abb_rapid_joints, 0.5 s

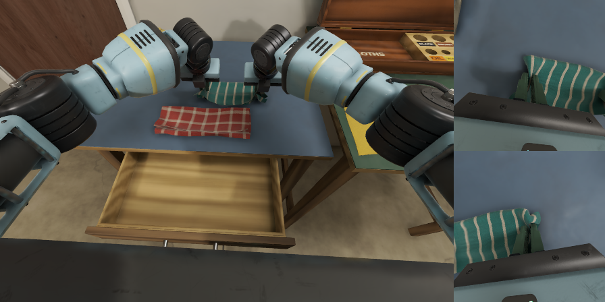R joints 110 8 -83 52 59 -71 47, 729 -79 798, 41 -2 -91, 0 -100 2, 8. L joints 109 12 -79 56 58 -73 46, 728 106 806, 40 1 -92, 1 -100 -1, 9. Torso joints 342. Base. Head 3 57. Camera 204 3 1229, 54 3 -84, 5 -100 0
T_ROB_R: MoveAbsJ [109.7,7.6,-82.7,51.9,59.0,-70.8,47.4], vmax, fine, tool0;
T_ROB_R: g_MoveTo 7.9;
T_ROB_L: MoveAbsJ [108.8,11.8,-79.1,55.7,58.2,-72.9,45.8], vmax, fine, tool0;
T_ROB_L: g_MoveTo 8.5;
Set_torso [341.8];
Set_base [0.0,0.0,0.0];
Set_head [2.9,57.2];

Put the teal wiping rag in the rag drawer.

T_ROB_R: MoveAbsJ [110.8,8.9,-81.5,54.4,59.8,-72.8,47.2], vmax, fine, tool0;
T_ROB_R: g_MoveTo 1.7;
T_ROB_L: MoveAbsJ [109.7,12.5,-78.6,57.4,58.0,-74.3,46.8], vmax, fine, tool0;
T_ROB_L: g_MoveTo 4.6;
Set_base [-0.1,0.0,0.0];
